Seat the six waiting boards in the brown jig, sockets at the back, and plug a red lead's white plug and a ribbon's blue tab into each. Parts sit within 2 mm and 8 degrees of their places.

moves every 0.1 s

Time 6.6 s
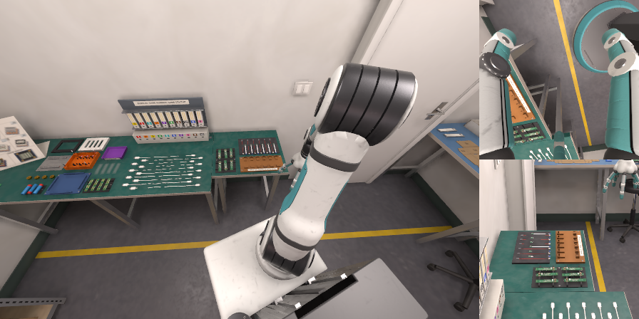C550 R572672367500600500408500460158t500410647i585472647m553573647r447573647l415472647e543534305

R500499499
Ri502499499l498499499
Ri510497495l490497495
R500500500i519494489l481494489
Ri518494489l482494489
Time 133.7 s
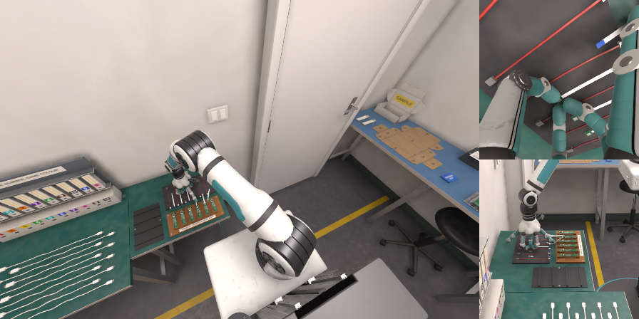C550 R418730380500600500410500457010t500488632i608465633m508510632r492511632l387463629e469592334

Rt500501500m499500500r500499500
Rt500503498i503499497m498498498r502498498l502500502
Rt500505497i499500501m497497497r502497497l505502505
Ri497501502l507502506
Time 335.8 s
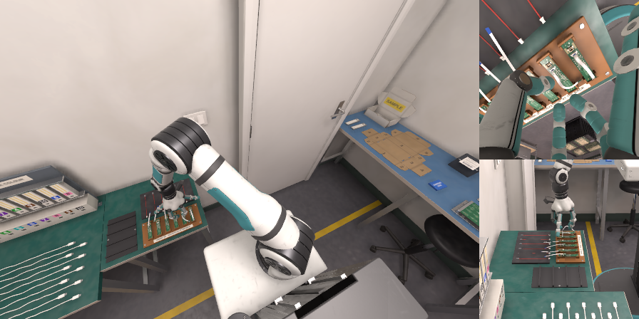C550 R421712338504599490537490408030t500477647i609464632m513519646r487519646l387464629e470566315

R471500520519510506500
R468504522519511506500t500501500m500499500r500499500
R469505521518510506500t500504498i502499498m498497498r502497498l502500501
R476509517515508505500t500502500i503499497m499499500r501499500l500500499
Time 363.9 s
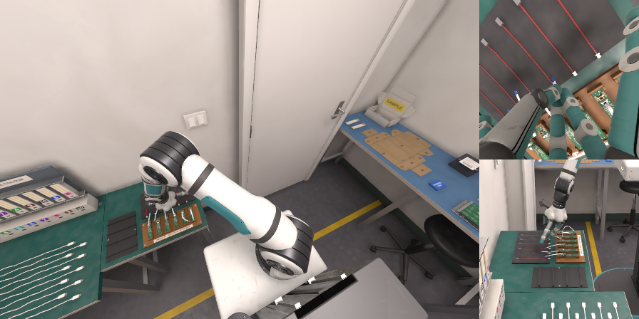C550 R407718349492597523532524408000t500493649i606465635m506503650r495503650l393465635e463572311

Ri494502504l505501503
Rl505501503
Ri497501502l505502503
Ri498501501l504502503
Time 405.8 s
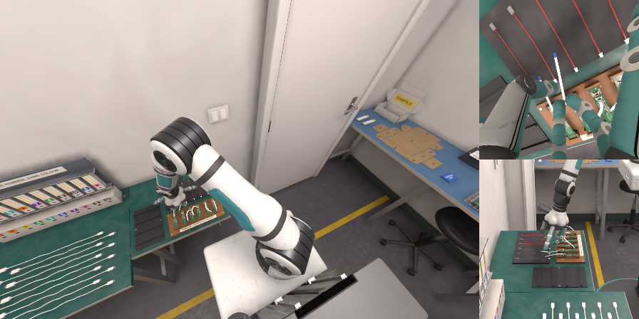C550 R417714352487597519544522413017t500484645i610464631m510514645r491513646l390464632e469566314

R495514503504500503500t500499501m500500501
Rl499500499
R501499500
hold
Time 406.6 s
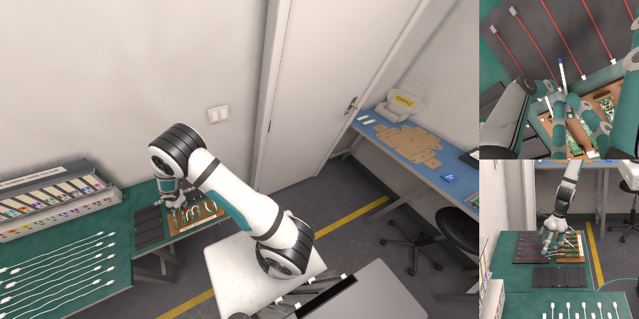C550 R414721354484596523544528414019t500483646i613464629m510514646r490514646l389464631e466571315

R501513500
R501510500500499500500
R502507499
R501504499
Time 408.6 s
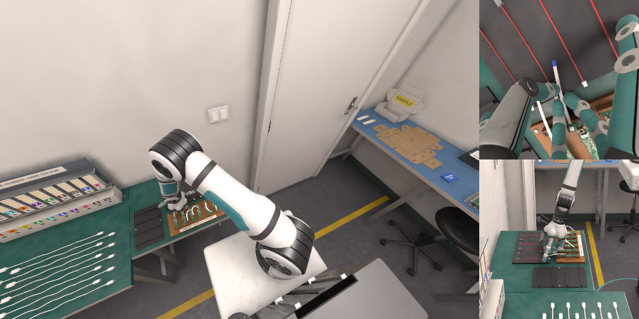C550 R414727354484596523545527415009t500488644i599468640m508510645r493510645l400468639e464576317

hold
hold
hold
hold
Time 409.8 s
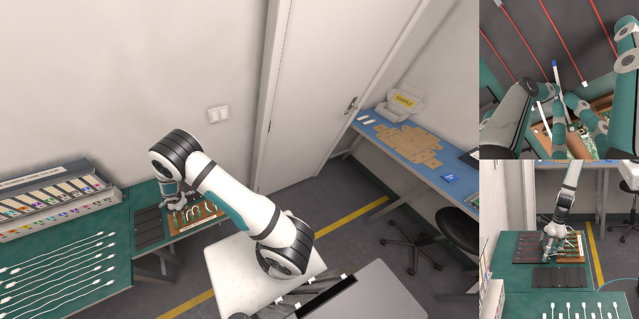C550 R414727354484596523545527415009t500488644i598468640m508510645r493510645l402468641e464576317

hold
hold
hold
hold
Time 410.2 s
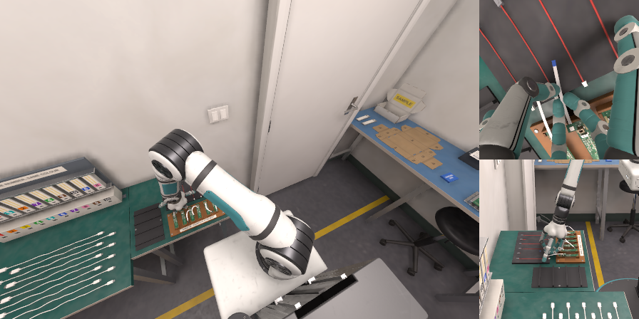C550 R414727354484596523545527415009t500488644i598468640m508510645r493510645l402468641e464576317

hold
hold
hold
hold
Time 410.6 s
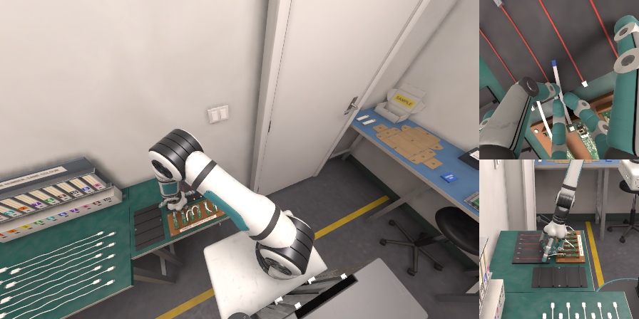C550 R414727354484596523545527415009t500488644i598468640m508510645r493510645l402468641e464576317

hold
hold
hold
hold
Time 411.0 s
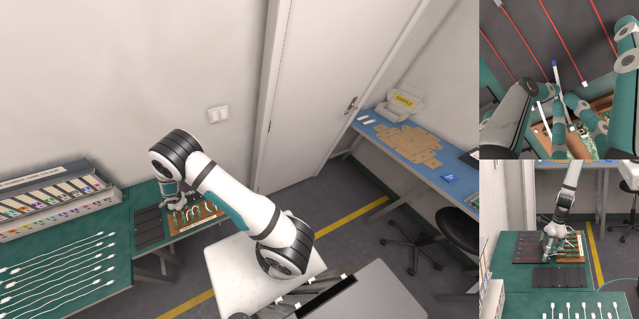C550 R414727354484596523545527415009t500488644i598468640m508510645r493510645l402468641e464576317

hold
hold
hold
hold
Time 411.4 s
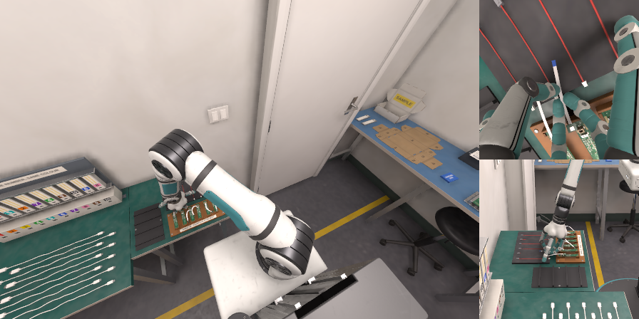C550 R414727354484596523545527415009t500488644i598468640m508510645r493510645l402468641e464576317

hold
hold
hold
hold
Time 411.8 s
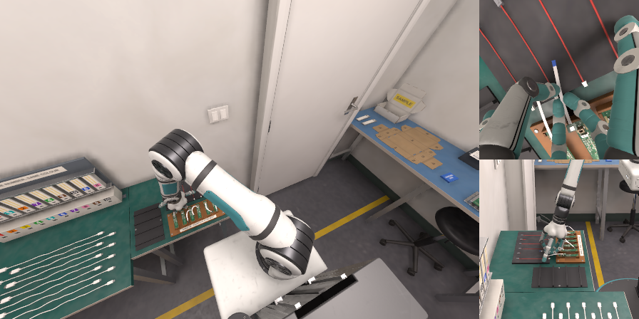C550 R414727354484596523545527415009t500488644i598468640m508510645r493510645l402468641e464576317

hold
hold
hold
hold
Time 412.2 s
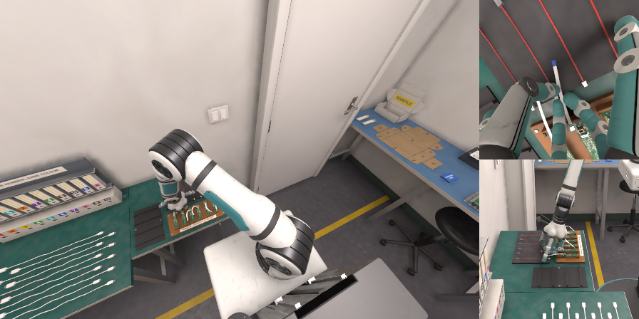C550 R414727354484596523545527415009t500488644i598468640m508510645r493510645l402468641e464576317

hold
hold
hold
hold
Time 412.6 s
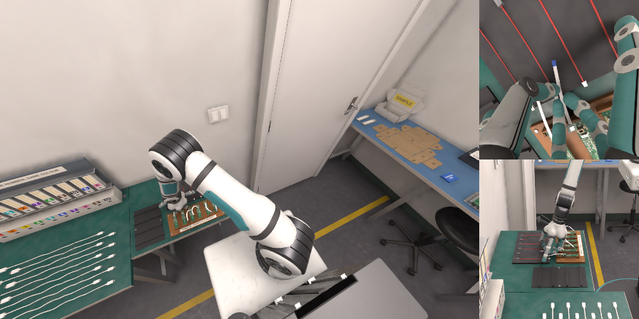C550 R414727354484596523545527415009t500488644i598468640m508510645r493510645l402468641e464576317

R501497500500502500500
R501495500499504499500
R501495499499505498500
R502495499500505498500
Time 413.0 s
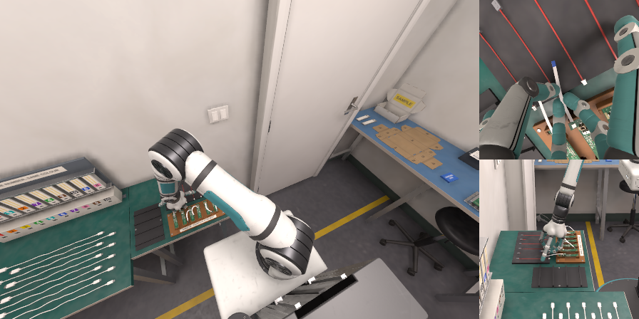C550 R414726354487597523541526412009t500488644i598468640m508510645r493510645l402468641e464575316

R502494500500508499500
R502493500499511499500
R501494499499512499500
R501494499500511499500
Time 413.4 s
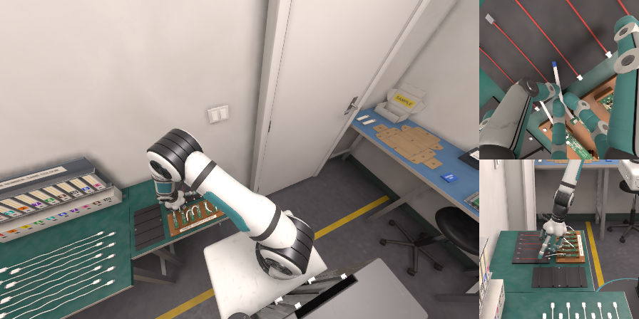C550 R415724354492597523527524407009t500488644i598468640m508510645r493510645l402468641e464574315

R501494500500508499500
R501494499500504499500
R502495499500502500500
R502496499500502500500
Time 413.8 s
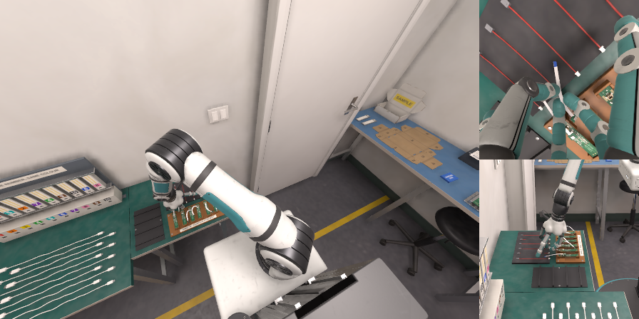C550 R415722354495597524520524405009t500488644i598468640m508510645r493510645l402468641e464573314

R502496499500503500500
R501495498
R502494498500499500500
R502493499500497500500
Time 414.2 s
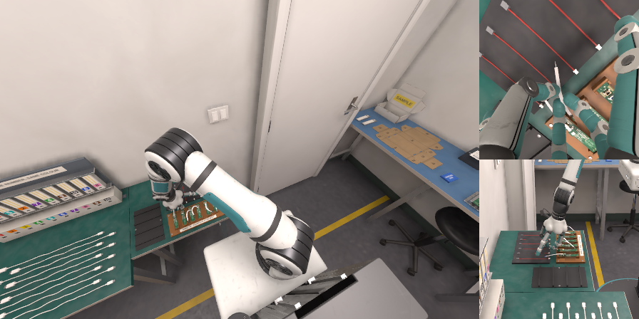C550 R415720353496597524518524405009t500488644i598468640m508510645r493510645l402468641e465572313

R502493499500496500500
R502493499500496500500
R502496499500497500500
hold
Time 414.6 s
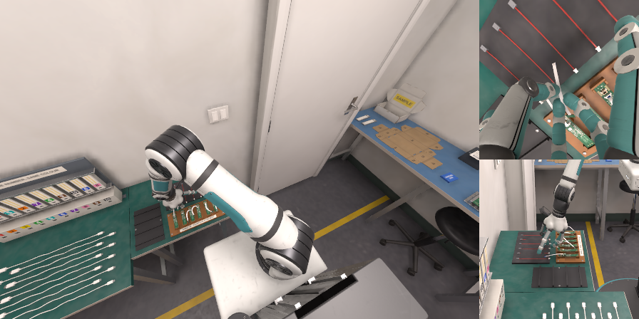C550 R415718353495597523524524406009t500488644i598468640m508510645r493510645l402468641e466570313

hold
hold
hold
hold
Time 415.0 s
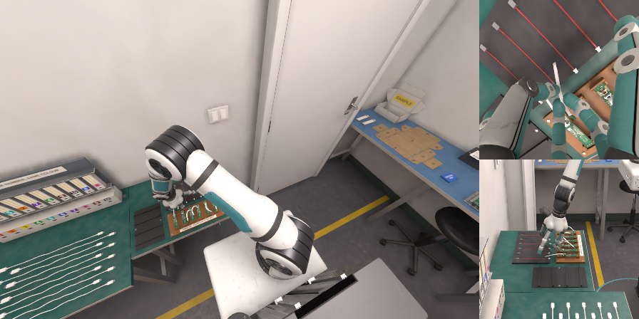C550 R416718353495597523524524406009t500488644i598468640m508510645r493510645l402468641e466570313

hold
hold
hold
hold
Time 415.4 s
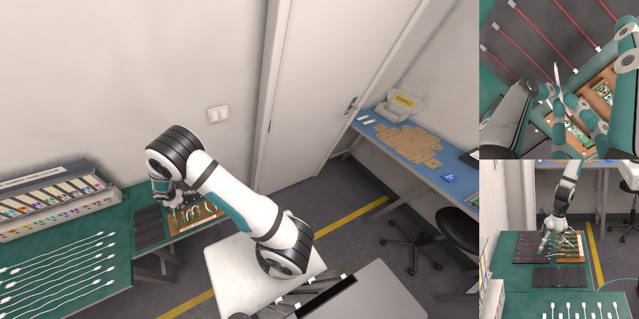C550 R416718353495597523524524406009t500488644i598468640m508510645r493510645l402468641e466570313

R502498498500494501500
R503498496500487501500
R504499495500485500500
R504499495500485500500
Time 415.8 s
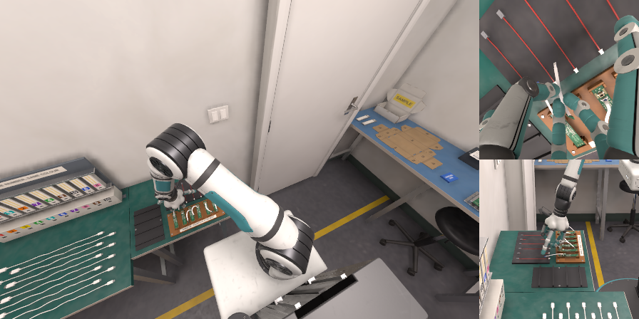C550 R416718351491597522538524411009t500488644i598468640m508510645r493510645l402468641e467569313

R503499495500484500500
R504499495500484500500
R504500495500486500500
R503500496500487500500
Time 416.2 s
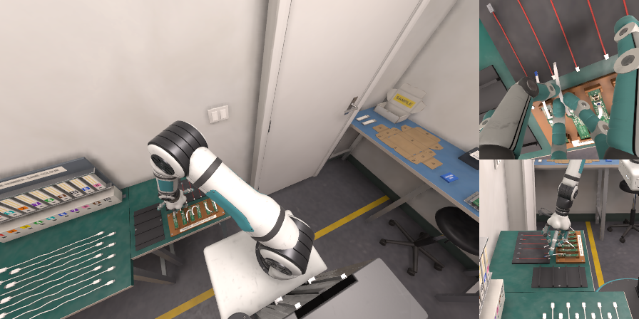C550 R417718349486597520558524422009t500488644i598468640m508510645r493510645l402468641e468567313

R503502497500492501500
R502504498500497501500
R502504499
R501504499
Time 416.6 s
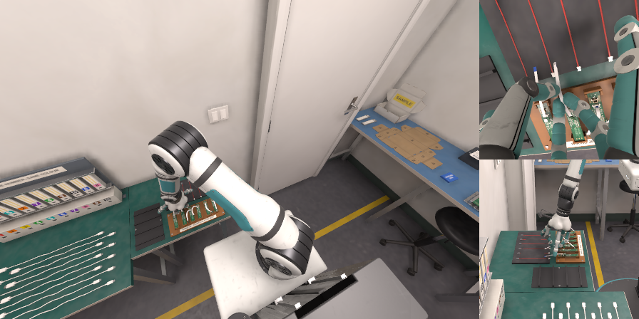C550 R417720349484597518564524427009t500488644i598468640m508510645r493510645l402468641e468568314

hold
hold
hold
hold
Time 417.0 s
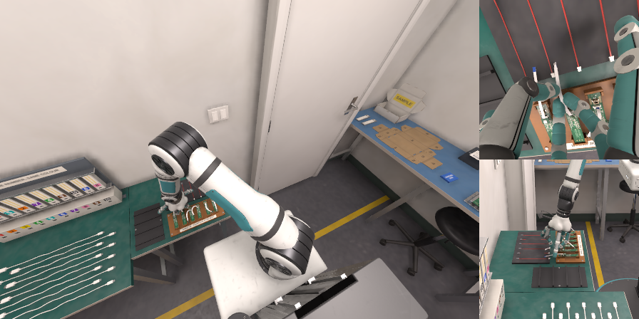C550 R417721348484597518564524427009t500488644i598468640m508510645r493510645l402468641e468569314

hold
hold
hold
hold
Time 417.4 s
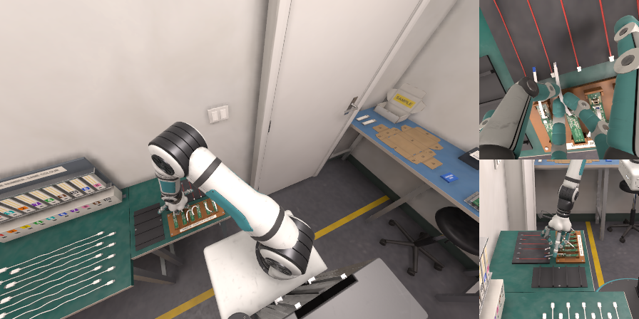C550 R417721348484597518563524427009t500488644i598468640m508510645r493510645l402468641e468569314

hold
R501500500
R501502500
R501502500
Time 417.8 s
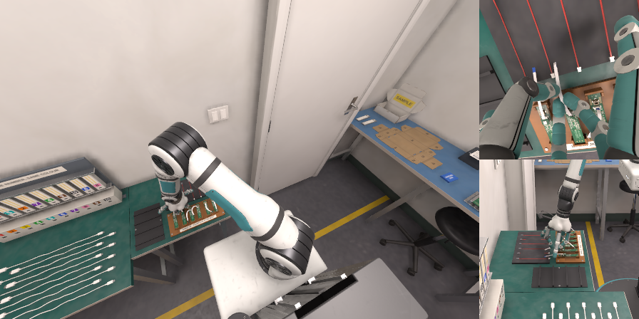C550 R417721349484597518563524427009t500488644i598468640m508510645r493510645l402468641e467569314

R501501500
R501500500t500499500i504499498m500501500r500501500l496499498
Rt500496501i510497493m502503501r498503501l490497493
Rt500494502i512496491m503504502r497504502l488496491
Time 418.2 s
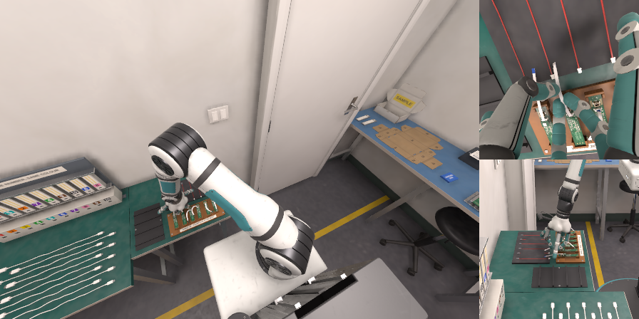C550 R417722349484597518563524427010t500487644i600467639m508511645r492510645l400467639e467570315

Ri510497491r497504502l489497491
R501499499i507498494l493498494
hold
R501495499
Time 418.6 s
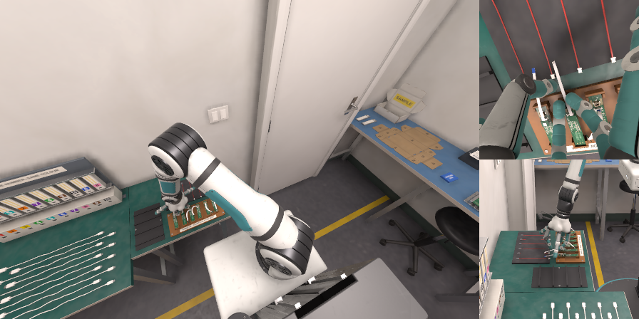C550 R417722349484597518563524427019t500482646i612463629m510514647r490514647l388464630e467570315

R501490500499501499500
R500491503497505497500
R499495506495508496500
R499498507493510495500
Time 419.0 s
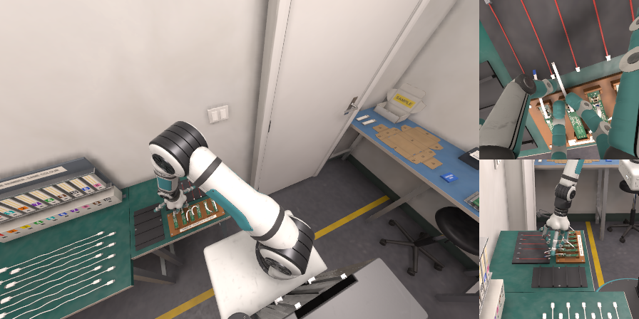C550 R417719350488598516560520423020t500482646i613463629m510514647r489515647l387464629e468569315

R498499507492512495500
R498499506492512495500
R499500506493510496500
R500499504496506498500
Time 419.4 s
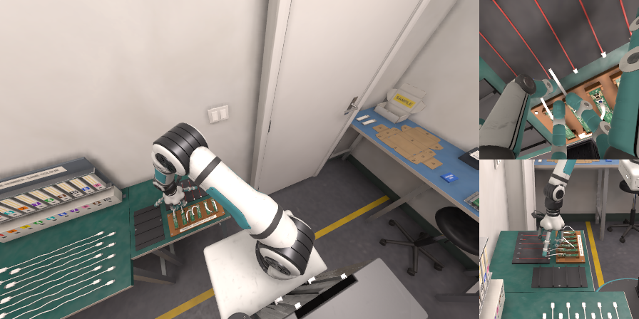C550 R416719353498600504545505411020t500482646i613463629m510514647r489515647l387464629e467573319

hold
hold
R501499499500500500500
hold
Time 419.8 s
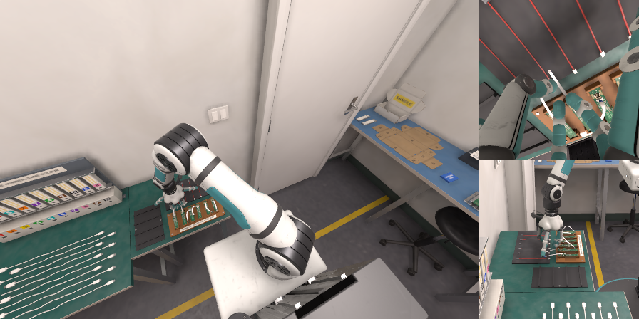C550 R416719353499600503544503410020t500482646i613463629m510514647r489515647l387464629e467573319

R502499499499500500500
R504498495493501497500
R507498489486501493500
R508498487482501492500
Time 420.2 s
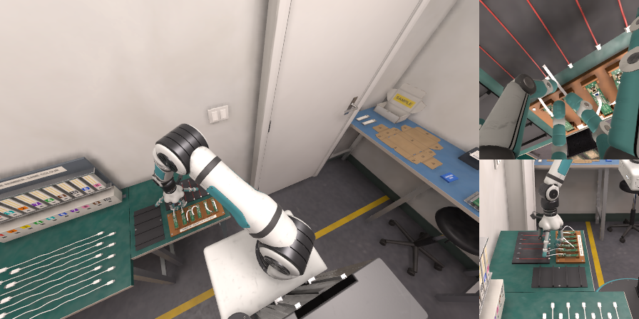C550 R417719350504600492543491410020t500482646i613463629m510514647r489515647l387464629e467575321

R508497487481502492500
R508497487482502492500
R508498487484501492500
R505499492490501495500
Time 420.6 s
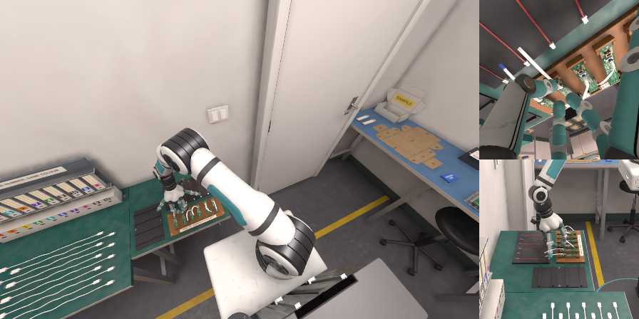C550 R420718344514594468538465414020t500482646i613463629m510514647r489515647l387464629e466583325

R502499497
R502498499499500500500
hold
hold
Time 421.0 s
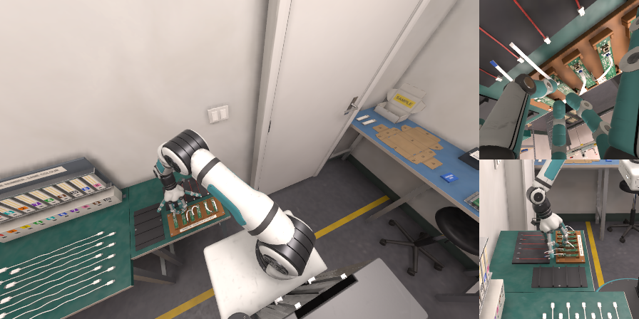C550 R421718343517591462537459417020t500482646i613463629m510514647r489515647l387464629e465584326

R501505499
R502509498
R502508498
R501504499
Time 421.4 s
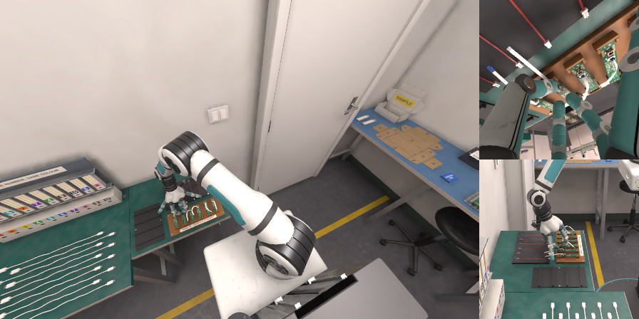C550 R421721342517591462537459417020t500482646i613463629m510514647r489515647l387464629e465586327

hold
hold
Rt500499501
hold
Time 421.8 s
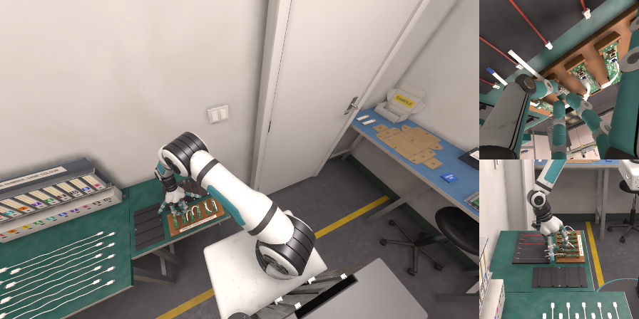C550 R421722342517591463537459417019t500483646i613463629m510514647r489515647l387464629e465587327

hold
R501500500
hold
R501500499t500498501
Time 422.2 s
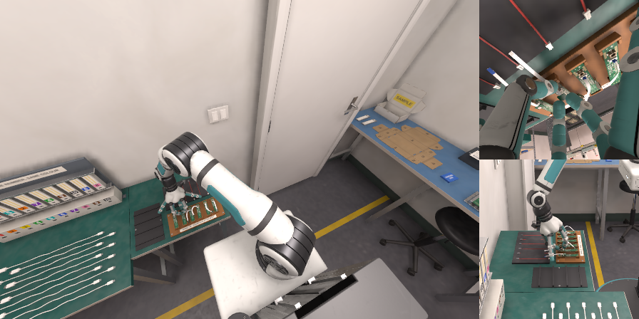C550 R421722343517591463537459417019t500483646i613463629m510514647r489515647l387464629e465587327

hold
R500500499t500497501
R500500499
Rt500496502
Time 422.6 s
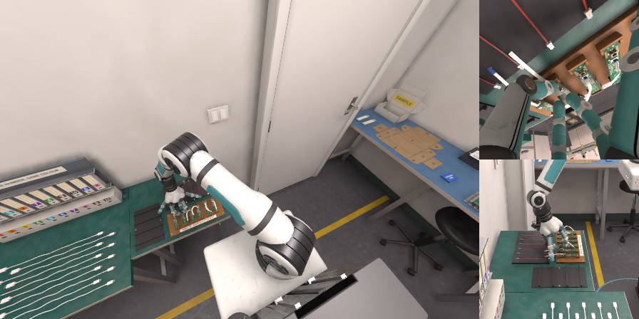C550 R421722342517591463537459417019t500484646i613463629m510514647r489515647l387464629e464587327

hold
hold
R501500499t500495502
hold
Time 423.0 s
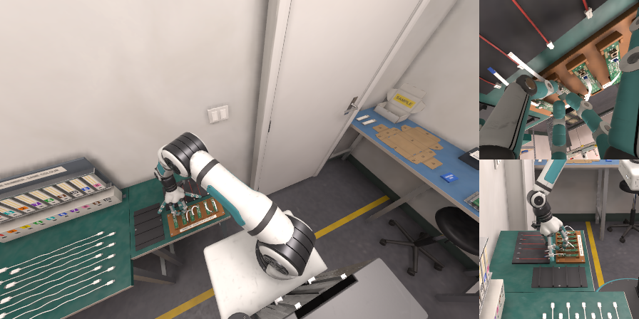C550 R421722342517591463537459417019t500483646i613463629m510514647r489515647l387464629e464587327

hold
R500500499
Rt500494503
R500500499
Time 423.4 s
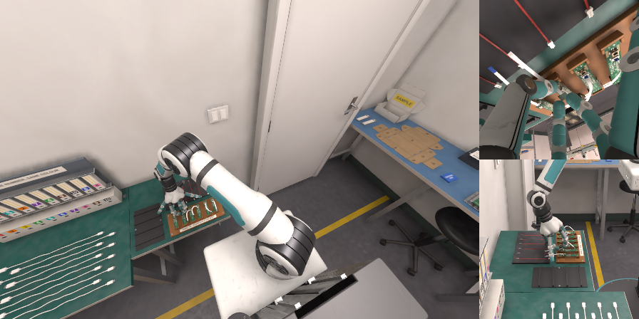C550 R420722342517591463537459417019t500483646i613463629m510514647r489515647l387464629e464587327

R500500499
R500500499
Rt500493503
hold
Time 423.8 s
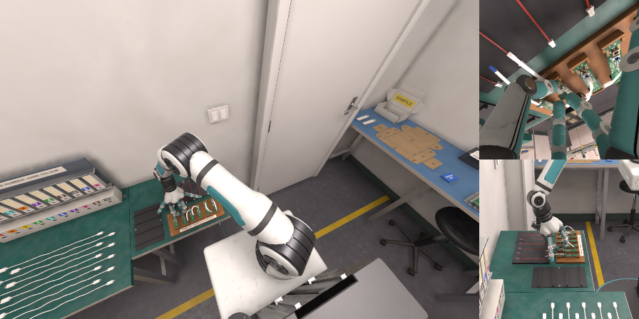C550 R420722342517591463537459417019t500483646i613463629m510514647r489515647l387464629e464587326

hold
hold
R501499499
R501498499
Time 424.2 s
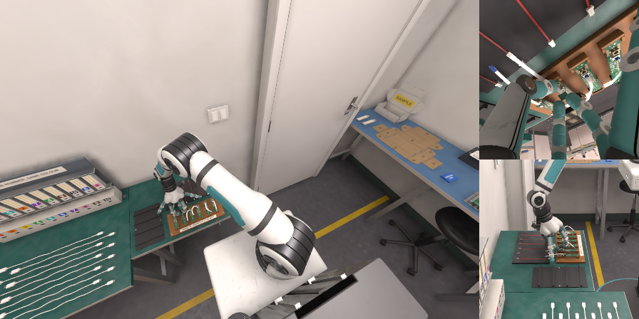C550 R420721342517591463537459417019t500482647i613463629m510514647r489515647l387464629e464587326

R501497500t500493502
R501497500
R500498499
R499499499
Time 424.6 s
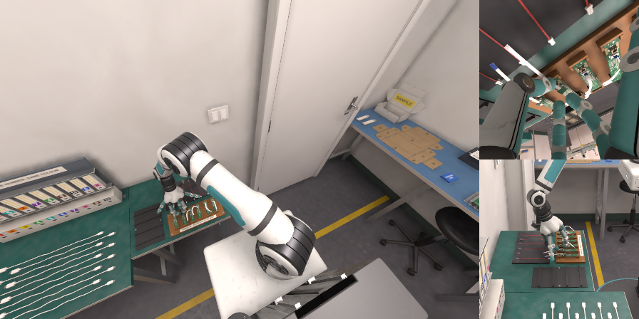C550 R420721342517591463537459417022t500479647i613463629m510514647r489515647l387464629e464586326

R499500499t500498501
R501501499t500500501
R502502499t500502500
R502502499
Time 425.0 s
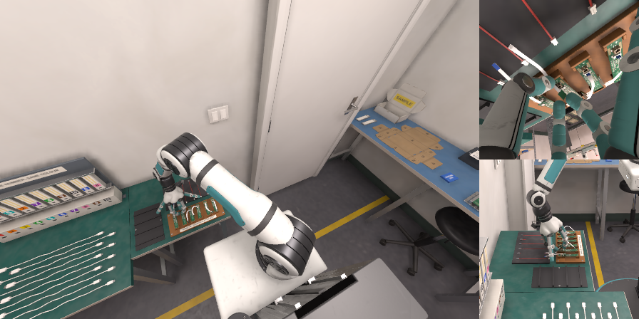C550 R420721342517591463537459416023t500477648i613463629m510514647r489515647l387464629e464587326

Rt500503499
R502501498t500503499
Rt500503499
Rt500504499
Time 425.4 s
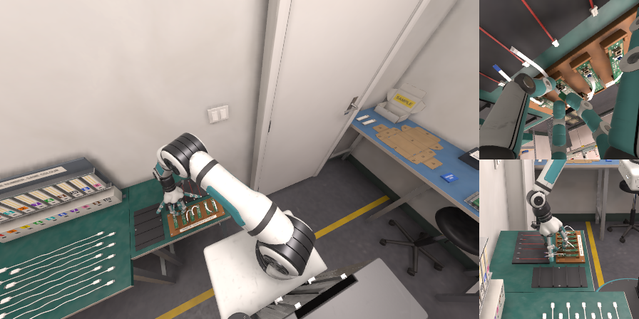C550 R419721342516591463537459416022t500479648i613463629m511514647r489515647l387464629e464587326

hold
Rt500504498
Rt500505498
hold
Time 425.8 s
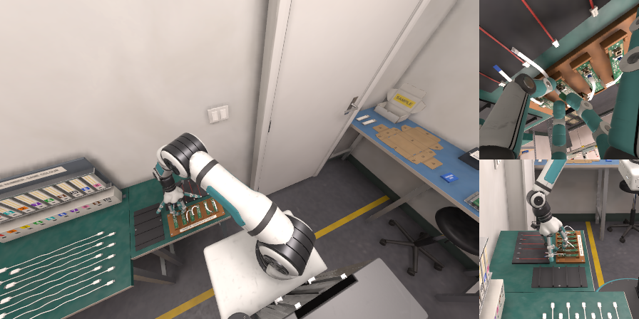C550 R419722342516591463537460416021t500480648i613463629m511514647r489515647l387464629e464587326

Rt500505498
Rt500505497
Rt500506497
hold
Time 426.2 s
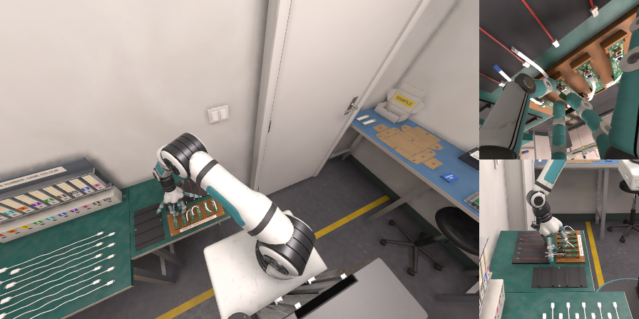C550 R419722342516591463537460416021t500480647i613463629m511514647r489515647l387464629e464587326

hold
Rt500507497
hold
hold
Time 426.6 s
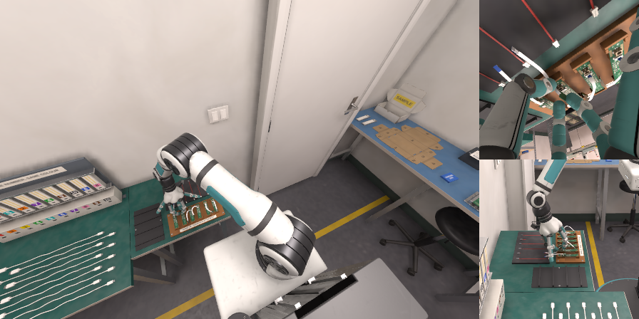C550 R420722342516591463537460416021t500480647i613463629m511514647r489515647l387464629e464587326

Rt500508497
R503499497
R504499497t500508496
R504500498
